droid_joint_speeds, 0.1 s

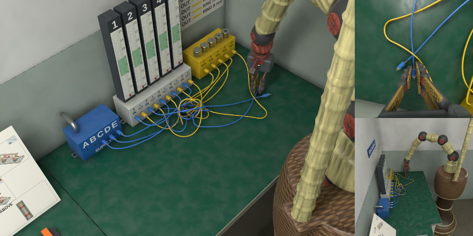R joints 6 42 34 79 -5 23 46, 635 -74 24, 4 -4 -100, 74 68 0, 12. Torso joints 330. Base. Camera -396 584 1186, 64 -20 -74, -36 -93 -6

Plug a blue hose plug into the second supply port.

[0.09, 0.30, -0.30, -0.47, 0.07, 0.47, -0.17, 1.00, 0.000, 0.000, 0.000, 0.00]
